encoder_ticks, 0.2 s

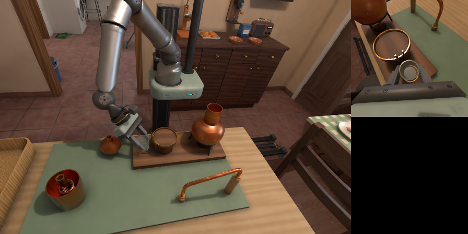R joints 53 41 19 107 40 49 51, 506 -179 881, 33 59 -74, 87 -50 -1, 46. Torso joints 502. Camera 960 -204 1429, -72 22 -66, 20 97 11
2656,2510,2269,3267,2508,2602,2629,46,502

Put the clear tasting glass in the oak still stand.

2656,2516,2269,3268,2510,2597,2624,41,502
